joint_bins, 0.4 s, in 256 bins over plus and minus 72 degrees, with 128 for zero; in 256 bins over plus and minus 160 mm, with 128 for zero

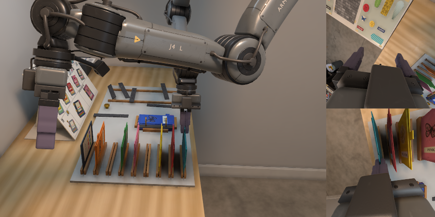R joints -4 26 -65 104 -9 -58 14, 191 19 933, 15 31 -94, 90 -45 0, 4. L joints 33 9 -11 80 -28 -99 24, 635 266 1177, 25 28 -93, -12 -94 -31, 94. Torso joints 785. Base. Camera 657 779 1496, -39 -78 -48, -90 43 4

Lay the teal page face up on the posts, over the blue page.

120 139 136 152 119 117 133 0 128 128 128 128 128 128 128 255 128 128 128 128
